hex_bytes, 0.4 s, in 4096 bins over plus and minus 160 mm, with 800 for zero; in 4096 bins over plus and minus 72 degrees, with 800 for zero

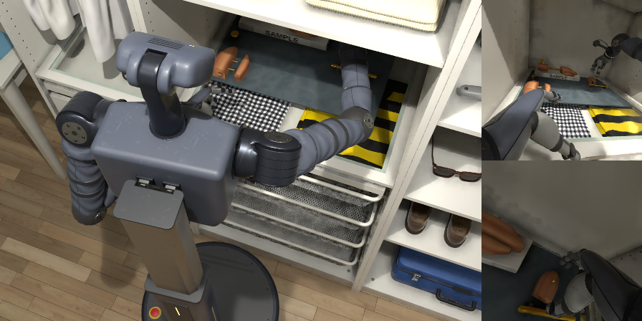R 301 1377 1222, 0 100 0, 55 0 83, 79, tips 15 0 124, 24 94 125, 6 93 125, -10 40 66, -22 39 60. L -96 1392 986, 78 62 -3, -17 17 -97, 96, tips 15 12 123, 24 -105 124, 6 -106 125, -10 -40 66, -22 -39 60. Base. Camera 2424, -3 86 50, 100 4 0

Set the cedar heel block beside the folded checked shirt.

8018229AB7FE7ED8024BA80084C8008007B28008007BE800800800800800800800800800800800800800000800800800800800800800800800800800800800800800800800800
